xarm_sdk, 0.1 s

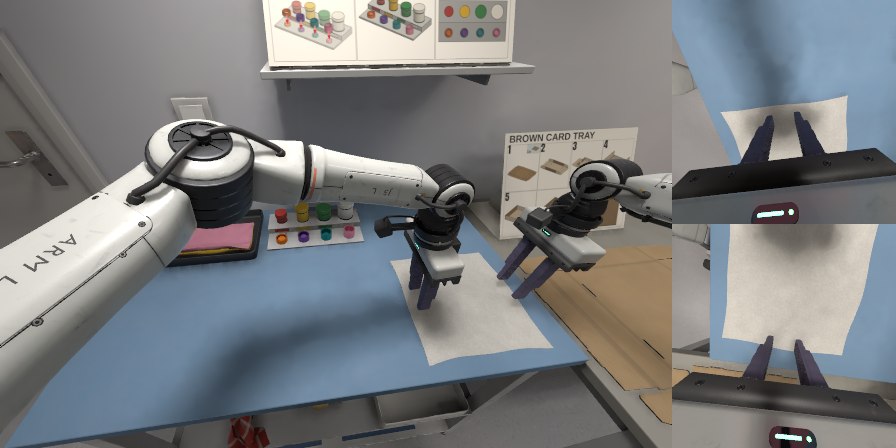R 528 -330 36, -3 9 -100, 96 26 0, 40. L 472 -123 37, 2 -9 -100, 97 26 0, 38. Base. Head 8 40. Camera 154 12 478, 76 11 -64, 14 -99 0
right.set_servo_cartesian([527.7, -330.2, 35.7, -179.8, -5.1, 105.2])
right.set_gripper_position(263)
left.set_servo_cartesian([472.2, -122.8, 37.0, -179.9, 5.1, 105.1])
left.set_gripper_position(255)
base.move(0.0, 0.0, 0.0)
head.move(7.9, 39.9)

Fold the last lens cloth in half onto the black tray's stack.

right.set_servo_cartesian([528.7, -330.0, 33.7, -179.8, -5.1, 105.2])
left.set_servo_cartesian([472.2, -122.8, 34.0, -179.9, 5.1, 105.1])
